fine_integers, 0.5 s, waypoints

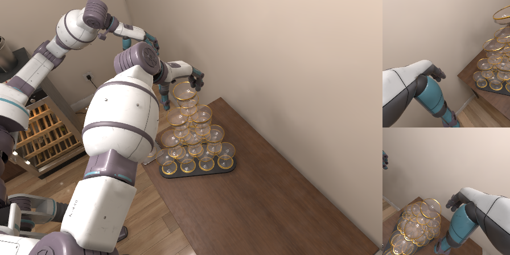R 714 42 513, 1 0 -100, 90 43 1, 104, tips 22 -4 153, 30 120 155, 6 120 155. L 620 445 406, 0 0 -100, -100 0 0, 119, tips 21 13 152, 30 -130 154, 6 -130 154. Camera 645 -530 1123, 8 58 -81, 95 -29 -11
71380,4246,51285,16683,26497,71,10368,2153,-435,15303,2970,11987,15454,553,11958,15467,61961,44478,40629,22208,-22218,18,11900,2139,1350,15194,2992,-12958,15360,576,-13010,15448

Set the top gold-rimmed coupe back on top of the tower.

68215,-5406,54717,19935,24232,44,10370,2166,-406,15301,2964,12029,15451,556,11980,15467,61984,44535,40554,22210,-22211,-19,11900,2139,1349,15194,2992,-12957,15361,575,-13008,15449
